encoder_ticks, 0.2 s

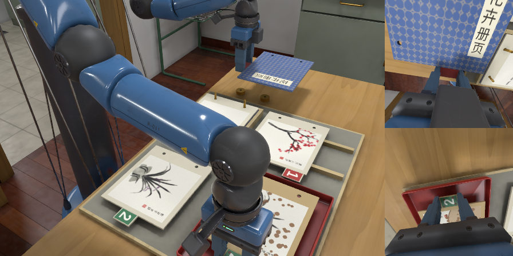R joints 9 31 57 0 -88 -99, 612 -299 45, 0 0 -100, -100 -1 0, 39. L joints 10 -12 120 0 -109 -9, 351 264 88, 0 0 -100, 1 -100 0, 39. Torso joints 743. Base. Camera 747 -600 558, -45 66 -60, 84 54 -4
2149,2405,2691,2048,1050,919,39,2161,1916,3418,2047,809,1941,39,743,0,0,2048

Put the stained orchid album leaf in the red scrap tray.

2150,2410,2659,2050,1079,918,0,2161,1914,3420,2047,811,1941,29,743,0,0,2048
